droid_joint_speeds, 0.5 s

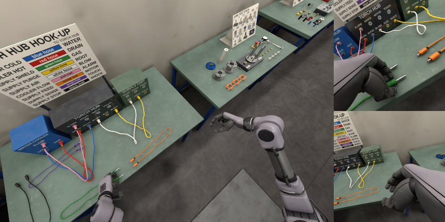R joints -1 42 123 77 -74 28, 420 -242 278, -28 64 -72, 95 27 -14, 23, tips 15 28 124, 22 66 125, 5 66 125, -11 40 66, -27 38 59. L joints -51 2 108 -39 -25 71, 172 312 15, 11 -9 -99, -82 -57 -4, 23, tips 15 -28 124, 22 -66 126, 5 -65 125, -11 -40 66, -27 -37 59. Torso joints 631. Base. Head 0 64. Camera 222 0 873, 44 0 -90, 0 -100 0

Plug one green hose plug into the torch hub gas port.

[0.00, 0.00, 0.00, 0.00, 0.00, 0.00, 0.76, 0.000, 0.000, 0.000, 0.000, 0.000, 0.000, 0.000, 0.000, 0.000, 0.000, 0.000, 0.000, 0.000, 0.000, 0.000, 0.00, 0.01, 0.00, 0.00, 0.00, 0.01, 0.78, 0.000, -0.004, 0.000, 0.000, 0.005, -0.001, 0.000, 0.003, -0.001, 0.000, 0.000, 0.000, 0.000, 0.000, 0.000, 0.000, 0.000, 0.000, 0.000, 0.00, 0.00]
